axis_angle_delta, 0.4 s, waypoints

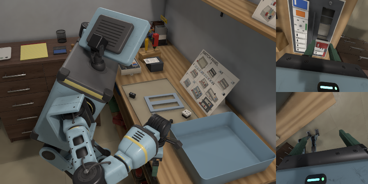R 401 -335 193, 0 0 -100, 0 -100 0, 110. L 155 764 108, -1 1 -100, -94 -34 0, 44. Base. Camera 332 -991 1027, -2 81 -59, 100 5 4

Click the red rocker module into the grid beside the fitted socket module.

right position: 0.0 0.0 0.0
left position: 0.0 0.0 -0.2; rotation: 0.92 -0.38 0.07 0.1; gripper: 3.4
base: 0.0 0.0 0.0
